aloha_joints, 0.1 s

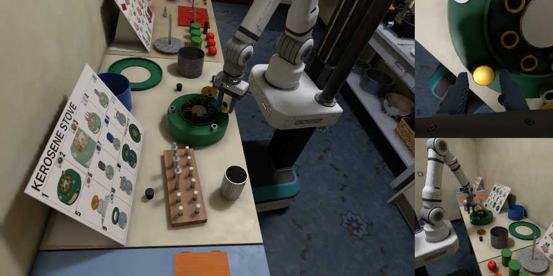R joints -29 14 136 0 30 164, 368 168 99, 0 0 -100, 70 -72 0, 37. Torso joints 474. Base. Camera 683 846 722, -25 -63 -73, -96 23 13
[-0.499, 0.245, 2.374, 0.000, 0.523, 2.871, 0.34, 0.474, 0.000, 0.000, 0.000]

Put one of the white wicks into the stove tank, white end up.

[-0.507, 0.222, 2.323, -0.002, 0.594, 2.859, 0.32, 0.474, 0.000, 0.000, 0.000]
